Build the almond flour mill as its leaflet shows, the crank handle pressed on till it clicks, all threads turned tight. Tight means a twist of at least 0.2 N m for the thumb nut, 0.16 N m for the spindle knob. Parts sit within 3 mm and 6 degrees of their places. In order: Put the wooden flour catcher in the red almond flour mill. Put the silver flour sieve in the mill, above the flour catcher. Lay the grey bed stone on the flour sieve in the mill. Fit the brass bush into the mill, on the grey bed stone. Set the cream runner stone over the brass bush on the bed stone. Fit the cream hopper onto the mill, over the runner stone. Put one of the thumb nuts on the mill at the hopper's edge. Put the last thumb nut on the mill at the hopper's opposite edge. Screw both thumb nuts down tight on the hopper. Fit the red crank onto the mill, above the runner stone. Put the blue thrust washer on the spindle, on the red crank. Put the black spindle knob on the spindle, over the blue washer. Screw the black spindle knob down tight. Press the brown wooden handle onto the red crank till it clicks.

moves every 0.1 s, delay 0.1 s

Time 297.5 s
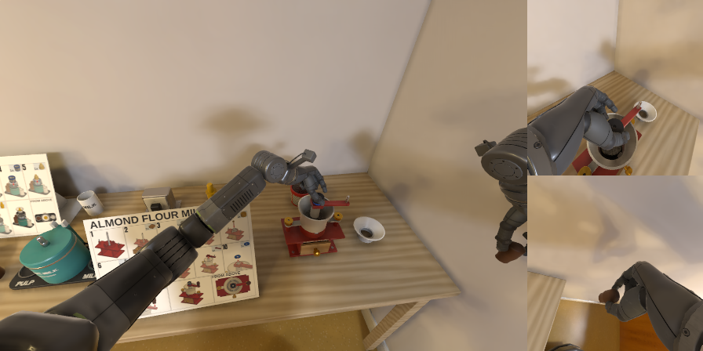C539 R627597309496599485597500475013t515527624i515565625m506545563r490543556l478541551e629544248 L545616369559577474459500409031t520487625i516426625m506457574r490460566l479461560e448603311

L475499493t494493499e477504496
L481499477t495492499i500499500
L498499473t499497500
L513499481t501500500
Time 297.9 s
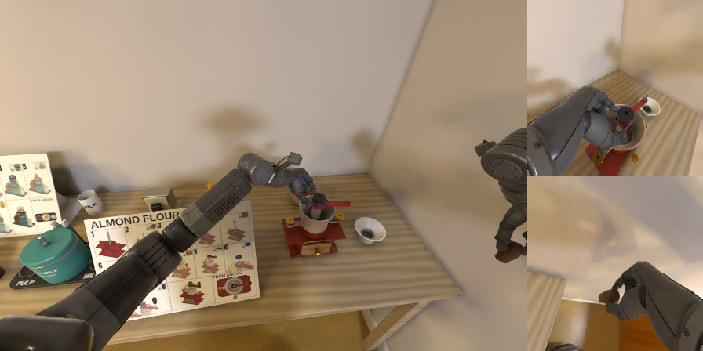C539 R627597309496599485597500475013t515527624i515565625m506545563r490543556l478541551e629544248 L537616365559577475460500408026t513481624i515424625m506457574r490460566l479461560e441605309

L523499486
L528499488i502505500
L529499501i503509500
L520499519i503512500
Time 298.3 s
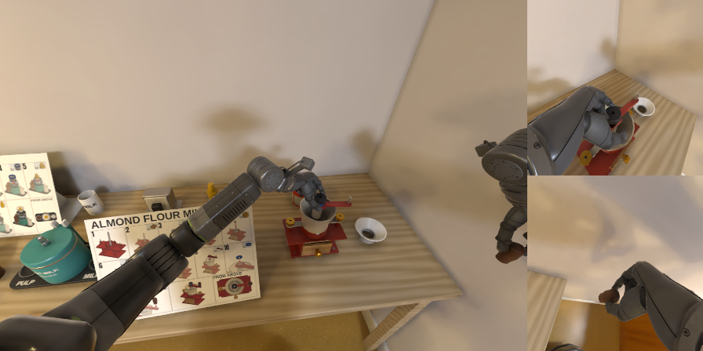C539 R627597309496599485597500475013t515527624i515565625m506545563r490543556l478541551e630544248 L545616361559577475460500408029t515482624i514419625m506457574r490460566l479461560e444607308

L501498524i500504500
L485499518i499499500
L475499512
L473499510t496497500
